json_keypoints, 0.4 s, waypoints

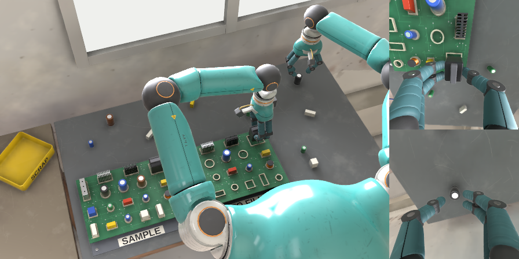R 654 -225 67, 0 0 -100, 14 99 0, 32, tips 0 -25 146, 12 24 147, -12 24 147. L 443 -11 79, -2 1 -100, 99 11 -2, 27, tips 0 22 145, 12 -23 147, -12 -23 146. Base. Camera -328 350 1289, 55 -12 -83, -20 -98 1
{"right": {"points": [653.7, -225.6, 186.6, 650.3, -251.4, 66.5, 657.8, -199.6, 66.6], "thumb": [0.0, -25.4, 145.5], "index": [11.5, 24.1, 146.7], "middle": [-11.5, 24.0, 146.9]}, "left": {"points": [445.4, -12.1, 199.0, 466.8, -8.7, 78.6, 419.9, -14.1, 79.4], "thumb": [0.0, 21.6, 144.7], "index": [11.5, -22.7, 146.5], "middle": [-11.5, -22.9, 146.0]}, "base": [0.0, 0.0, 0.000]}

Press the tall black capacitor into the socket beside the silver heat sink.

{"right": {"points": [653.7, -225.7, 185.7, 650.2, -251.7, 65.7, 657.8, -199.4, 65.8], "thumb": [0.0, -25.4, 145.4], "index": [11.5, 24.3, 146.6], "middle": [-11.5, 24.1, 146.9]}, "left": {"points": [442.5, -12.3, 198.9, 457.7, -9.6, 78.7, 425.5, -13.5, 79.0], "thumb": [0.0, -4.6, 132.0], "index": [11.5, 0.4, 138.3], "middle": [-11.5, -1.8, 138.1]}}
